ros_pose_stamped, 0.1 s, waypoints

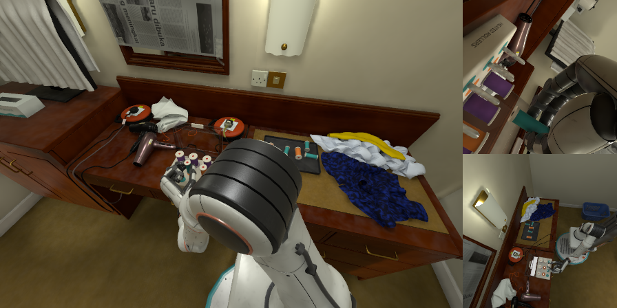R 419 453 162, 100 -1 0, 1 100 -1, 17, tips 21 47 177, 34 85 178, 9 85 178, -14 61 79, -31 59 72. Base. Head 13 48. Camera 17 176 747, 65 15 -74, 22 -98 0
pose: {position: {x: 0.4186, y: 0.4531, z: 0.1620}, orientation: {x: -0.001, y: 0.709, z: -0.006, w: 0.706}}
gripper: {position: 0.0166}
thumb: {thumb_x: 0.0213, thumb_y: 0.0473, thumb_z: 0.1767}
index: {index_x: 0.0342, index_y: 0.0854, index_z: 0.1783}
middle: {middle_x: 0.0086, middle_y: 0.0849, middle_z: 0.1777}
ring: {ring_x: -0.0144, ring_y: 0.0614, ring_z: 0.0793}
little: {little_x: -0.0312, little_y: 0.0594, little_z: 0.0725}
base: {forward: 0.0000, left: 0.0000, turn_left: 0.000}
head: {pan: 0.221, tilt: 0.836}

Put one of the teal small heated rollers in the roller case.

pose: {position: {x: 0.4182, y: 0.4525, z: 0.1506}, orientation: {x: -0.002, y: 0.708, z: -0.006, w: 0.706}}
gripper: {position: 0.0016}
thumb: {thumb_x: 0.0222, thumb_y: 0.0585, thumb_z: 0.1738}
index: {index_x: 0.0326, index_y: 0.0802, index_z: 0.1764}
middle: {middle_x: 0.0088, middle_y: 0.0801, middle_z: 0.1759}
ring: {ring_x: -0.0146, ring_y: 0.0619, ring_z: 0.0789}
little: {little_x: -0.0301, little_y: 0.0580, little_z: 0.0741}
base: {forward: 0.0002, left: 0.0005, turn_left: 0.000}
